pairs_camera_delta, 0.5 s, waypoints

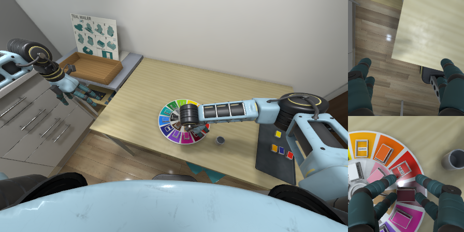R 131 60 611, 35 28 89, 56 71 -44, 30, tips 19 -23 131, 19 23 131, -19 24 131, -19 -24 132. L -423 -71 531, 0 53 85, 100 4 -3, 112, tips 19 66 131, 19 -66 131, -19 -66 131, -19 66 131. Base. Camera 610, 0 -52 -85

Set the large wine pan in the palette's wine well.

R: position x=-2 y=+12 z=+15 rotation rx=+0.0 ry=+0.1 rz=+0.1 grip=+1 thumb thumb_x=+0 thumb_y=+0 thumb_z=+0 index index_x=+0 index_y=+0 index_z=+0 middle middle_x=+0 middle_y=-7 middle_z=-2 ring ring_x=+0 ring_y=+7 ring_z=-1 | L: position x=+0 y=+0 z=+0 rotation rx=+0.0 ry=+0.0 rz=+0.1 | base forward=+0 left=+1 turn_left=+0.0
